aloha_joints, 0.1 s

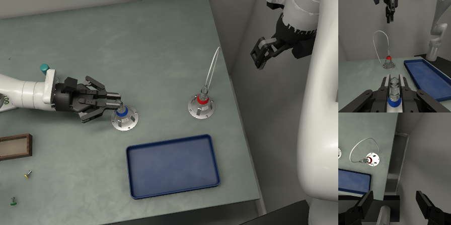R joints 33 22 67 84 -21 87 -147, 470 -414 283, 0 0 -100, 0 -100 0, 85. L joints -12 74 -44 64 -36 72 118, 575 -21 127, -33 -92 -20, -94 34 0, 18. Camera 196 -62 886, 36 -12 -93, -34 -94 -1
[-0.209, 1.294, -0.764, 1.119, -0.635, 1.252, 2.065, 0.21, 0.574, 0.392, 1.163, 1.468, -0.359, 1.514, -2.561, 1.00]

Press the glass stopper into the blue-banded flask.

[-0.206, 1.308, -0.750, 1.116, -0.622, 1.245, 2.068, 0.01, 0.573, 0.394, 1.162, 1.467, -0.360, 1.514, -2.560, 1.00]
